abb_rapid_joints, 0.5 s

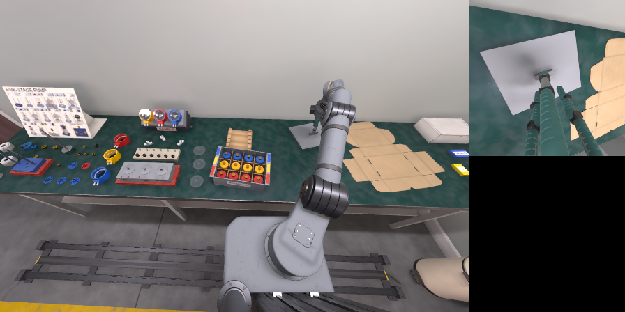R joints 36 -15 67 39 -29 71 -81, 712 -342 82, 16 -22 -96, 67 -69 27, 46. Torso joints 742. Base. Head 0 54. Camera 13 169 766, 58 0 -81, 0 -100 0
MoveAbsJ [36.2,-15.1,67.1,39.3,-29.2,71.0,-80.6], vmax, fine, tool0;
g_MoveTo 46.2;
Set_torso [741.7];
Set_base [0.0,0.0,0.0];
Set_head [0.0,54.4];

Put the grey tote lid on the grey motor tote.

MoveAbsJ [36.8,-15.9,68.3,40.3,-28.6,68.0,-78.9], vmax, fine, tool0;
Set_head [-0.1,54.4];
